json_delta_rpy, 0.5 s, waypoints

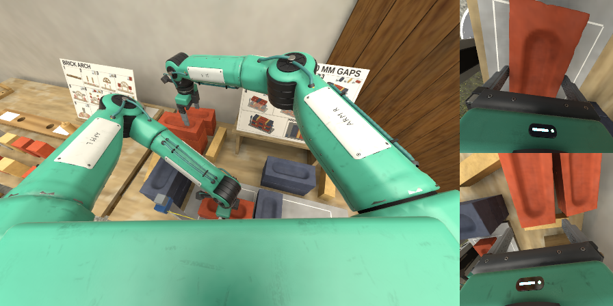R 661 163 261, 0 1 -100, 96 -27 0, 105. L 290 9 85, 0 0 -100, 96 -27 0, 110. Base. Head -1 56. Camera 127 0 739, 56 -1 -83, -1 -100 0

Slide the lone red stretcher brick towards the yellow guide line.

{"right": {"position": {"x": -0.2, "y": 0.2, "z": 0.1}}, "left": {"position": {"x": -0.3, "y": 0.2, "z": -0.8}, "rotation": {"roll": -0.1, "pitch": 0.1, "yaw": 0.0}, "grip": 0.84}, "base": {"forward": -0.1, "left": -0.1, "turn_left": 0.0}}
